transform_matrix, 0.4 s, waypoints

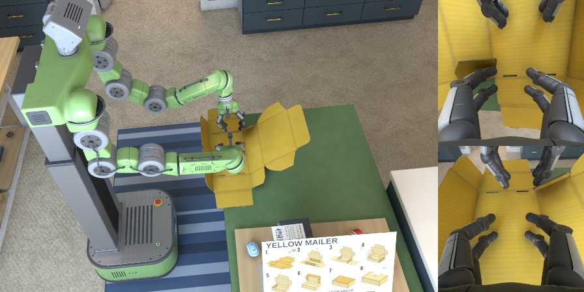R 546 -1 830, 1 76 -65, 100 -1 0, 51, tips 19 -34 147, 18 33 147, -18 33 147, -18 -33 147. L 571 112 847, 14 -17 -98, -98 10 -15, 49, tips 18 33 147, 18 -32 147, -18 -33 147, -18 33 147. Base. Camera 471 -1213 2350, 1 63 -78, 100 -9 -5
right matrix: 0.005 1.000 0.009 0.546 0.645 -0.010 0.764 -0.001 0.764 0.002 -0.645 0.830; gripper: 0.051; thumb: 0.019 -0.034 0.147; index: 0.018 0.033 0.147; middle: -0.018 0.033 0.147; ring: -0.018 -0.033 0.147
left matrix: -0.124 -0.983 0.136 0.571 -0.981 0.100 -0.169 0.112 0.152 -0.154 -0.976 0.847; gripper: 0.049; thumb: 0.018 0.033 0.147; index: 0.018 -0.032 0.147; middle: -0.018 -0.033 0.147; ring: -0.018 0.033 0.147
base: 0.000 0.000 0.000

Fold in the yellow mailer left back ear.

right matrix: -0.005 1.000 0.003 0.545 0.648 0.001 0.762 0.000 0.762 0.006 -0.648 0.823; thumb: 0.018 -0.033 0.146; middle: -0.018 0.036 0.147; ring: -0.018 -0.028 0.147
left matrix: -0.128 -0.983 0.134 0.588 -0.979 0.104 -0.173 0.089 0.156 -0.153 -0.976 0.832; gripper: 0.050; thumb: 0.018 0.033 0.146; index: 0.018 -0.033 0.147; middle: -0.018 -0.032 0.147
base: 0.000 0.000 0.001
